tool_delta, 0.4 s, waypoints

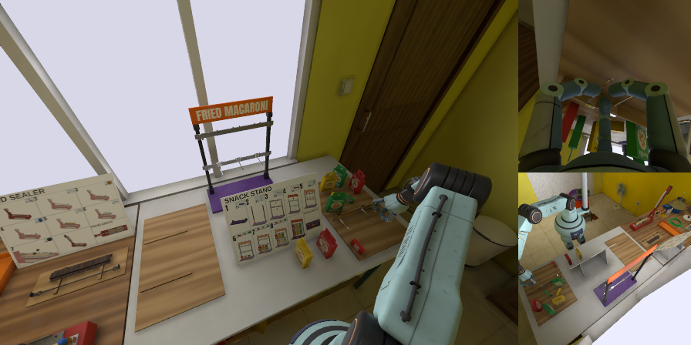R 588 747 561, -10 96 27, -93 1 -36, 14, tips 0 -15 133, 13 7 133, -13 8 133. Base. Camera 1578, 0 66 75, 100 0 0

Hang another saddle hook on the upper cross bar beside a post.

R506502519500501500501t500500500i499500500m499500500 B500500500
